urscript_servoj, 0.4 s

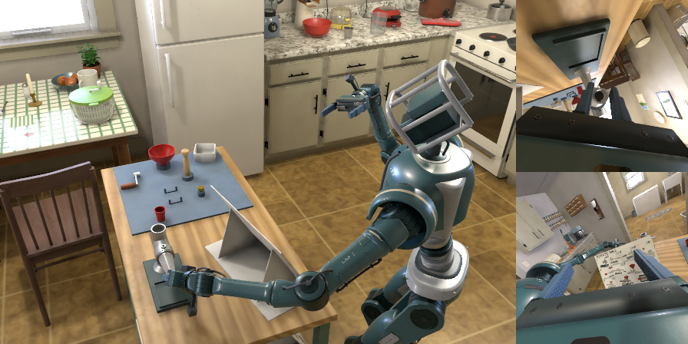R joints 39 37 8 122 -69 77 0, 386 -159 471, 24 97 -7, 93 -25 -28, 110. L joints 48 55 -45 52 -68 35 87, 659 493 120, 82 -26 -51, 54 65 54, 29. Torso joints 418. Base. Camera -123 1362 1248, 40 -74 -54, -88 -48 0
servoj([0.6825, 0.6412, 0.1433, 2.1365, -1.2055, 1.3373, 0.0049]) # right
rq_move(0) # right
servoj([0.8314, 0.9572, -0.7888, 0.9119, -1.1934, 0.6036, 1.5171]) # left
rq_move(188) # left
set_torso([0.418])
set_base([0.000, 0.000, 0.0000])

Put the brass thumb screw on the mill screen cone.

servoj([0.8271, 0.9677, -0.7933, 0.9272, -1.1966, 0.5959, 1.5319]) # left
rq_move(157) # left
set_base([0.000, 0.000, -0.0006])
